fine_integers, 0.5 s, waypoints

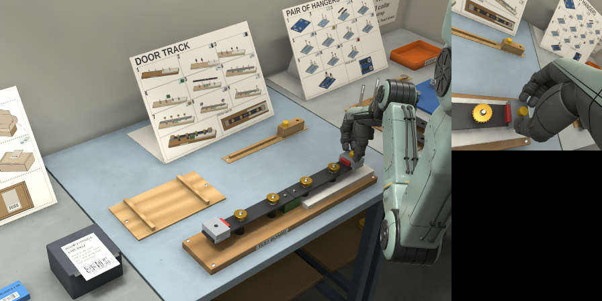R 558 -255 948, 0 0 -100, 94 -34 0, 31, tips 20 31 148, 31 81 150, 8 81 150, -13 48 78. Base. Camera -367 664 1812, 71 -41 -57, -48 -88 4
55766,-25547,94848,-25740,-18002,-60,3139,1953,3058,14819,3100,8077,14984,801,8136,14961,-1349,4841,7793,0,0,0

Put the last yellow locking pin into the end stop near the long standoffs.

56213,-25487,96539,-25740,-18001,-61,3112,1954,3078,14804,3104,8057,14983,797,8202,14951,-1337,4849,7952,1,0,-3
